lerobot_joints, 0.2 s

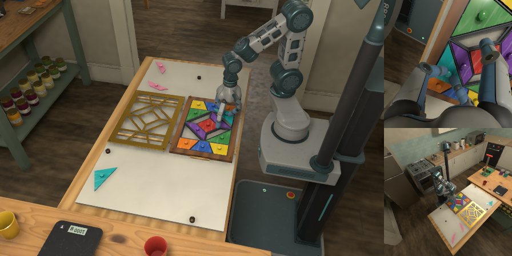R joints 72 -94 -5 140 1 45 38, 337 -68 910, 0 -1 -100, 96 -27 1, 12, tips 0 -15 157, 97 0 156, 0 16 157, -100 0 155. Torso joints 574. Base. Camera 242 1056 1894, 16 -70 -70, -98 -22 0
{"j1.pos": 71.8, "j2.pos": -94.2, "j3.pos": -4.7, "j4.pos": 139.9, "j5.pos": 0.6, "j6.pos": 44.7, "j7.pos": 37.7, "grip.pos": 7, "thumb_x.pos": 0.0, "thumb_y.pos": -15.0, "thumb_z.pos": 156.8, "index_x.pos": 97.0, "index_y.pos": 0.0, "index_z.pos": 156.3, "middle_x.pos": 0.0, "middle_y.pos": 15.7, "middle_z.pos": 156.7, "ring_x.pos": -99.8, "ring_y.pos": 0.0, "ring_z.pos": 154.6, "t1.pos": 573.6, "forward.pos": 0.0, "left.pos": 0.0, "turn_left.pos": 0.0}

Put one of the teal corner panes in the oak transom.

{"j1.pos": 71.7, "j2.pos": -93.8, "j3.pos": -4.2, "j4.pos": 139.7, "j5.pos": 0.1, "j6.pos": 44.7, "j7.pos": 37.8, "grip.pos": 0, "thumb_x.pos": 0.0, "thumb_y.pos": -8.9, "thumb_z.pos": 153.8, "index_x.pos": 96.9, "index_y.pos": 0.0, "index_z.pos": 156.3, "middle_x.pos": 0.0, "middle_y.pos": 6.5, "middle_z.pos": 151.7, "ring_x.pos": -97.3, "ring_y.pos": 0.0, "ring_z.pos": 155.5, "t1.pos": 573.6, "forward.pos": 0.0, "left.pos": 0.0, "turn_left.pos": 0.0}
